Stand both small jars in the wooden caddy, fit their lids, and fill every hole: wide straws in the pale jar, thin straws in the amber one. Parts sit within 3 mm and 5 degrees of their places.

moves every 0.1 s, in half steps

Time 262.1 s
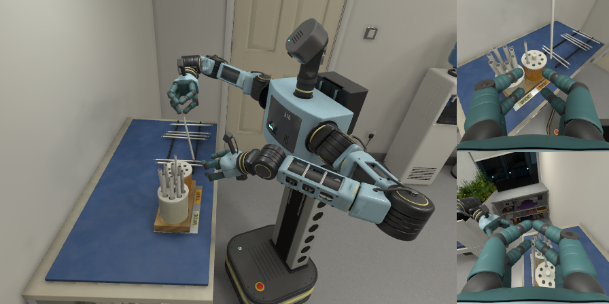C536 R469602445496524403401514507000t518493631i519507630m481510631r481490632e489613570 L496635415435553555565500576027t519521631i519478631m481478631r481522631e600609352

R510498443481482531500e472512460
R508508463486488520500
R505510483
hold
R501502501499500501500
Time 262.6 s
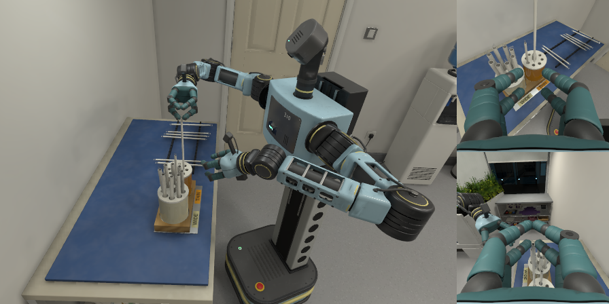C536 R470603438501516401400502499000t518493631i519507630m481510631r481490632e485615564 L496635415435553555565500576027t519521631i519478631m481478631r481522631e600609352

hold
hold
hold
R504500496501500501500
R507502493503500503500
R507508493
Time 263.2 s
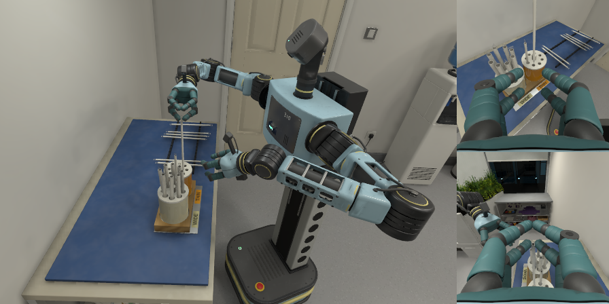C536 R470603437501517401400501500000t518493631i519507630m481510631r481490632e485615564 L496635415435553555565500576027t519521631i519478631m481478631r481522631e600609352

R506512497
R503518500
R500524503
R500540503
R500556503
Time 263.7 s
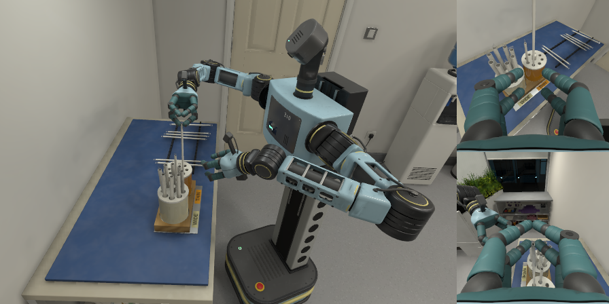C536 R470609437501517402400500500000t518493631i519507630m481510631r481490632e485617564 L496635415435553555565500576027t519521631i519478631m481478631r481522631e600609352

R501578501
R501592501
R501600501
R501596504
R503582503
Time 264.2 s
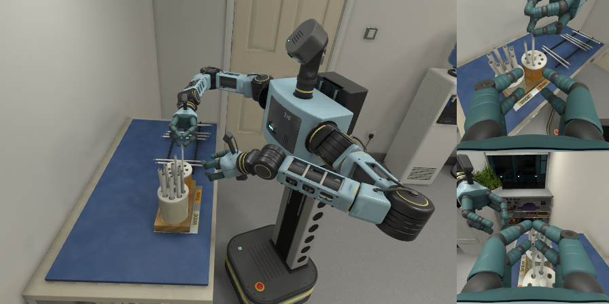C536 R470629437501517402400500500000t518493631i519507630m481510631r481490632e486625566 L496635415435553555565500576027t519521631i519478631m481478631r481522631e600609352

R503562503
R501536501
hold
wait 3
Rt500499500i500501500m500498499r500502499
Rt500496500i500504500m500501499r500498499
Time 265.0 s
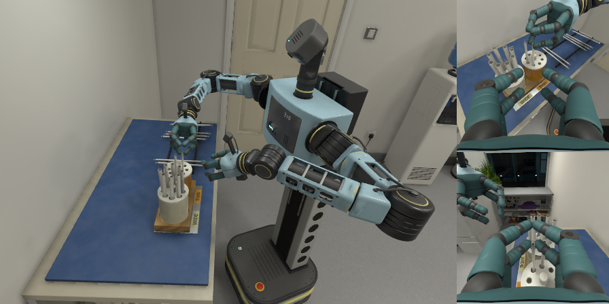C536 R470635437500518402400500500000t518492631i519507630m481510631r481490632e487629566 L496635415435553555565500576027t519521631i519478631m481478631r481522631e600609352

Rt500494501i500507501m500504500r500496500
Rt500494500m500504500r500496499
hold
hold
Rr500499500
R501498504
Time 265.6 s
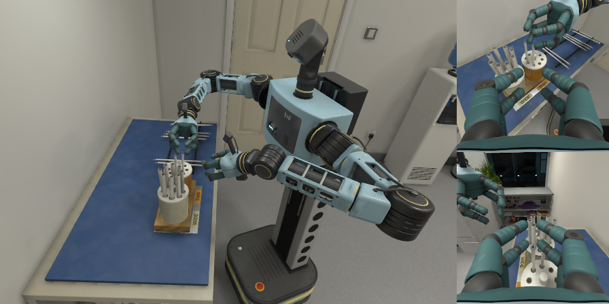C536 R470635437500518402400500500012t519485631i519514631m481514631r481486631e487629566 L496635415435553555565500576027t519521631i519478631m481478631r481522631e600609352

R500496520501502499500
R496498535506504494500
R485510550514510486500
R474524553524518475500e519464532
R464538554532522467500e515458525
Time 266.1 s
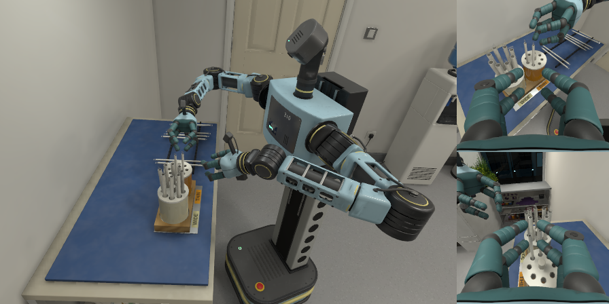C536 R468637445497524403400508505012t519485631i519514631m481514631r481486631e491626571 L496635415435553555565500576027t519521631i519478631m481478631r481522631e600609352

R459542555537526464500e512462520
R456546557540528461500
R456546557540528461500
R456548557540528461500
R457548556540528461500
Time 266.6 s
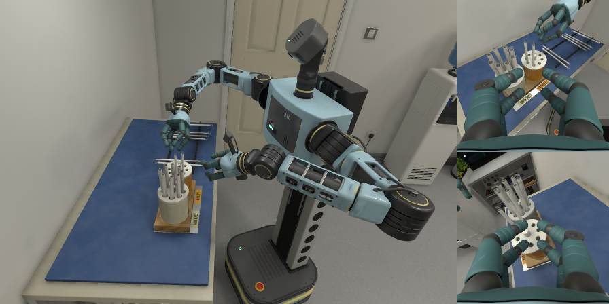C536 R458648457490552415410531529012t519485631i519514631m481514631r481486631e493620574 L496635415435553555565500576027t519521631i519478631m481478631r481522631e600609352

R456548555540530461500
R459548552539532462500
R459546552537532464500
R460548550536534463500
R459548549536534463500
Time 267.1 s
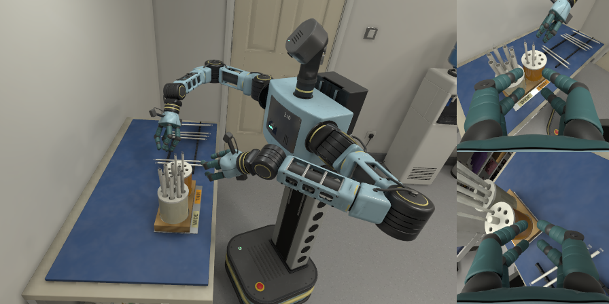C536 R449659469492576435431543559012t519485631i519514631m481514631r481486631e490619572 L496635415435553555565500576027t519521631i519478631m481478631r481522631e600609352

R457550548535536464500
R457550548536536465500
R456552549536536465500
R454554550538536467500
R454556550539536468500e469494448
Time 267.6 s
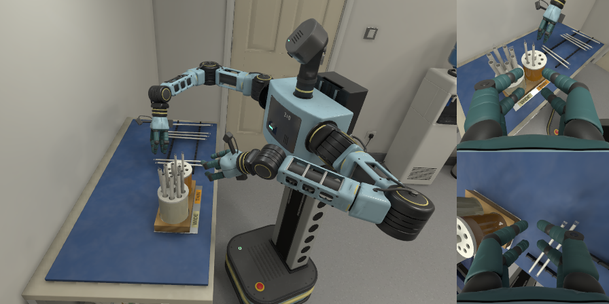C536 R439671480501591458462539584012t519485631i519514631m481514631r481486631e485619564 L496635415435553555565500576027t519521631i519478631m481478631r481522631e600609352

R454556550540538472500
R456554549541538475500
R457550545539536479500
R461546540535532484500
R470538532528524488500
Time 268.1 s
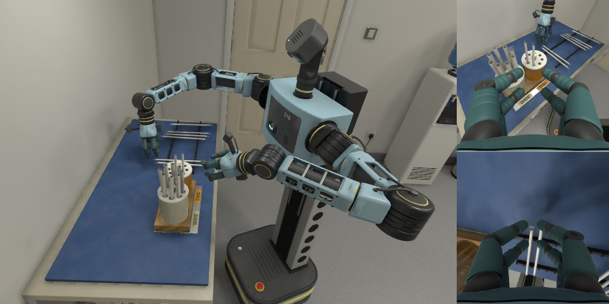C536 R430683491512598483493518598012t519485631i519514631m481514631r481486631e479619552 L496635415435553555565500576027t519521631i519478631m481478631r481522631e600609352

R478526523520516491500
R489514514
R496506507504504499500
hold
hold
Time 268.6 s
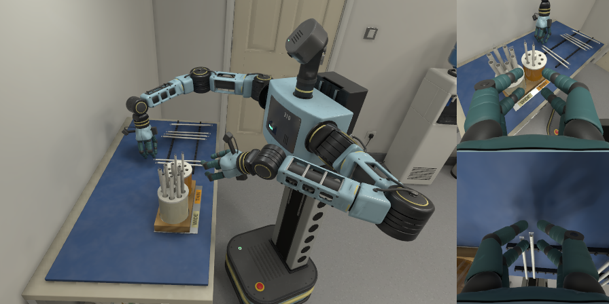C536 R427686494516598491502509600012t519485631i519514631m481514631r481486631e477620547 L496635415435553555565500576027t519521631i519478631m481478631r481522631e601609352

hold
R504510496500498500500
R507520493
R507522493500498500500
R506516494
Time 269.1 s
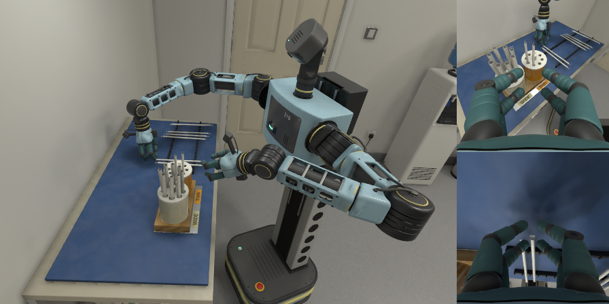C536 R427690493516598491501509600012t519485631i519514631m481514631r481486631e477621546 L496635415435553555565500576027t519521631i519478631m481478631r481522631e601609352

R503512497
R504510499
R504510499
R506510500
hold
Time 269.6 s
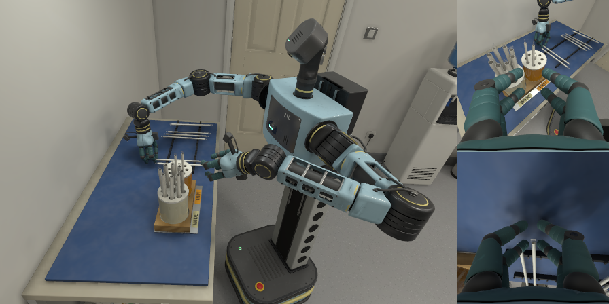C536 R428692493516598491500509600012t519485631i519514631m481514631r481486631e477622545 L496635415435553555565500576027t519521631i519478631m481478631r481522631e601609352

hold
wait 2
Rt500504500i500495500m500495500r500504500
hold
Rt500504500i500494500m500495500r500504500
Rt500504500i500494500m500495500r500504500
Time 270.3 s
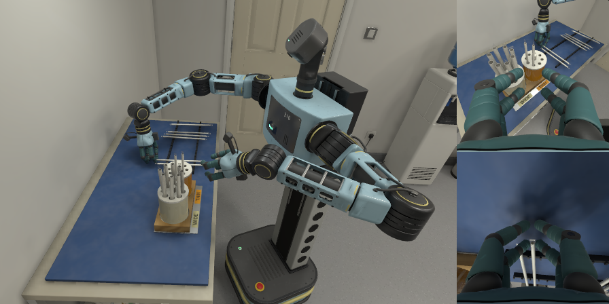C536 R428692493516598491500509600004t519489631i519509631m481511631r481488631e477623545 L496635415435553555565500576027t519521631i519478631m481478631r481522631e601609352

Rt500504500i500495500m500500499r500499500
Rt500504501m500501500r500499500
Rt500504501
Rt500501499i500496498m500495499r500505499
Rt500502498i500494497m500493498r500507498
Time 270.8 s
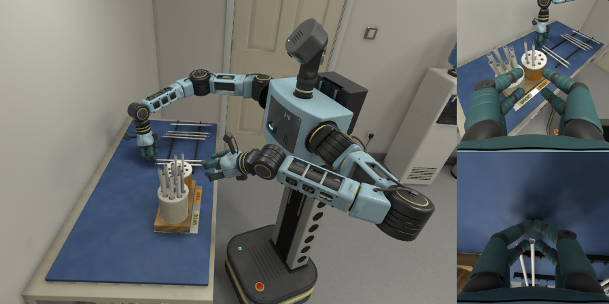C536 R428692493516598491500509600000t518493632i519507632m481510631r481488631e477623545 L496635415435553555565500576027t519521631i519478631m481478631r481522631e601609352

Ri500493497
Ri500494498
hold
R501486501t500503499
R499466501
